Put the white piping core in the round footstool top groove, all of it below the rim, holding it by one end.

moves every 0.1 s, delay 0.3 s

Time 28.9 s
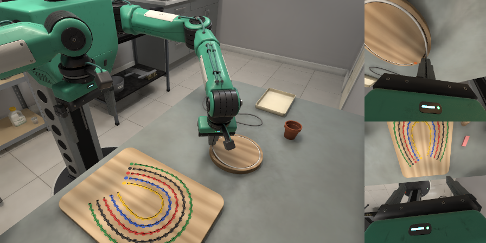C536 R446585361500600500451500413110e366543314 L525630398499594535400500496002e512559469

L501503500503508499500
L501501501501505499500
hold
L500499501
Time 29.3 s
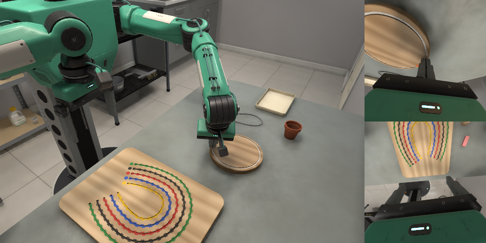C536 R446585361500600500450500413110e366543314 L526632397504592540401500511002e510560466

hold
hold
L499500501
L499501501
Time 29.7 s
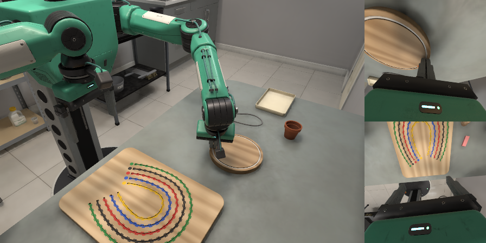C536 R446585361500600500451500413110e366543314 L526633397506591541401500515002e509560465

L499503501
L499504501
L500498501
hold
hold
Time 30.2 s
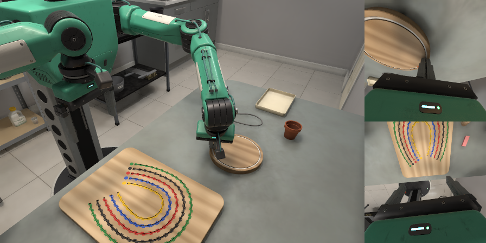C536 R446585361500600500451500413110e366543314 L526634397506591541401500515002e509561465

hold
hold
hold
L499499501500500500524
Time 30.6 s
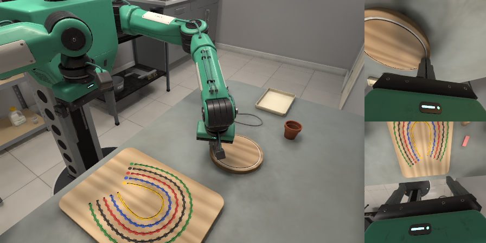C536 R446585361500600500450500413110e366543314 L526633397506591541401500515002e509561465

hold
hold
hold
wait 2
L500496501495500501500
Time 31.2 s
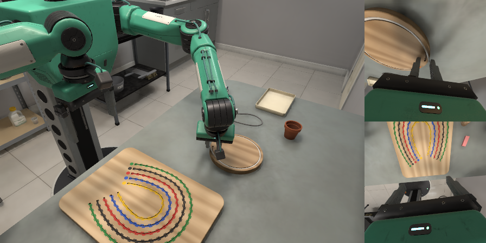C536 R446585361500600500450500413110e366543314 L526633397506591541401500515026e509561465

L499494499491499502500
L495495497486495502500
L489497493483492502500
L488498494481491502500
L489498495481492502500
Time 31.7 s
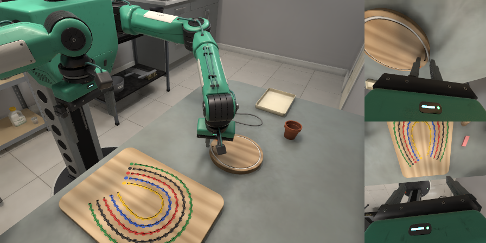C536 R446585361500600500451500413110e366543314 L526632396504594533401500514026e511560468

L491499498482495501500e513503529
Re502500500 L492500500484497501500e512503527
L495501501489499501500
L498504501494500500500
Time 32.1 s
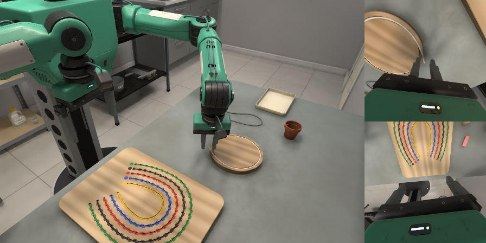C536 R446585361500600500450500413110e366543314 L521632393500600507400500502026e518561480

L502502500497500500500
L504503502
L505501501
L503501501
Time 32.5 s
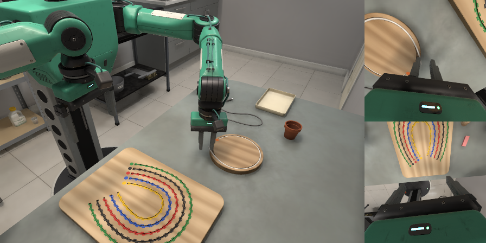C536 R446585361500600500450500413110e366543314 L520633393500600493400500501026e521562489

L501501501
L500501501
hold
L499500501499500500500
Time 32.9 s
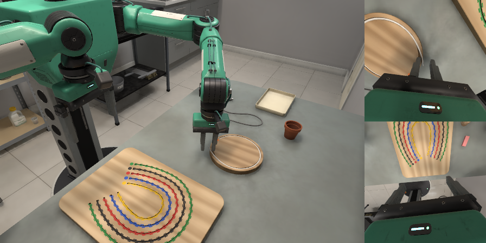C536 R446585361500600500451500413110e366543314 L521634393499600493400499501026e521563489

L500497502498500499500
L501494502498500497500
L502494502497500491500
L503496502496500485500
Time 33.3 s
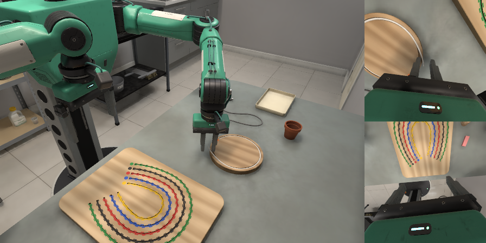C536 R446585361500600500451500413110e366543314 L521634393499600492400499501026e521563489

L503498503495501481500
L503499503496501481500
L503501503497500484500
L502501502499499488500e498494494
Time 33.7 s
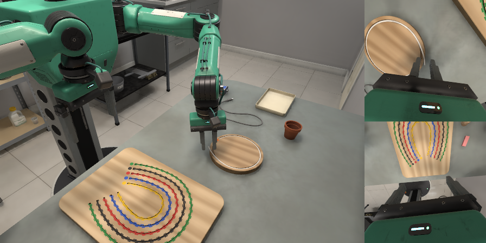C536 R446585361500600500451500413110e366543314 L523632393515598487401515501026e522560491

L501501502500500493500
L500499501500500497500
hold
hold
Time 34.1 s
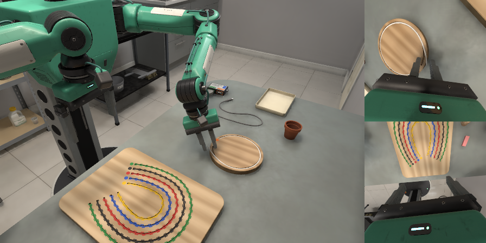C536 R446585361500600500450500413110e366543314 L524633394535592484406535500026e522557491

L498499498501497503500
L497498495501495507500
L496498492502491512500
L496498490502487516500
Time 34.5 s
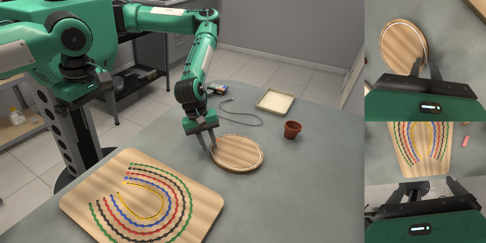C536 R446585362500600500451500413110e366543314 L524633394536592485407536500026e522556491

L495497487502485518500
L495497487501486518500
L496497490500489514500
L497498494499492510500
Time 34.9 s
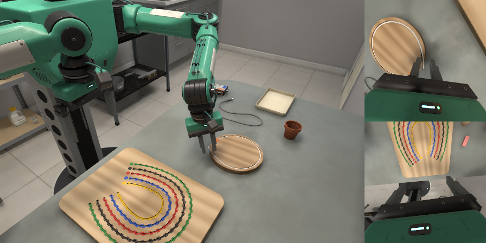C536 R446585361500600500450500413110e366543314 L522633390520598492403518486026e521559486

L498500497499496505500
L500503500
L502503501
L504502502
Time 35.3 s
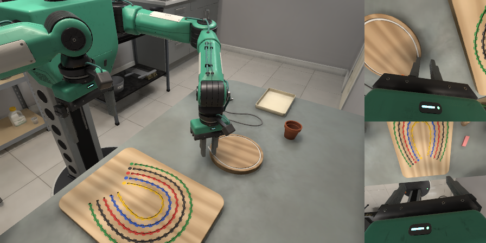C536 R446585361500600500451500413110e366543314 L521632386502600493404500472026e519563482

L504501502
L503501502e499499497
L501501502
L501502502
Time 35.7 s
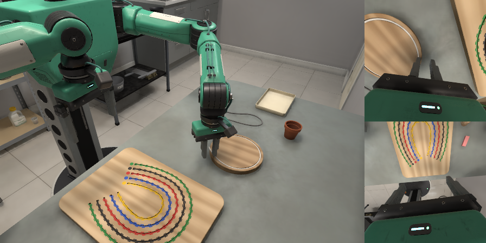C536 R446585361500600500451500413110e366543314 L522634386502600493404500472026e518565482

hold
L499500501
L499496501499499499500
L500494502499501496500
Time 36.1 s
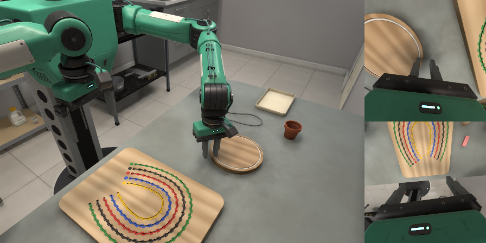C536 R446585361500600500450500413110e366542314 L523634386502600493404500472026e518564482

L501494509499509490500
L500495516499516484500
L501498521498520482500
L501499519498520482500
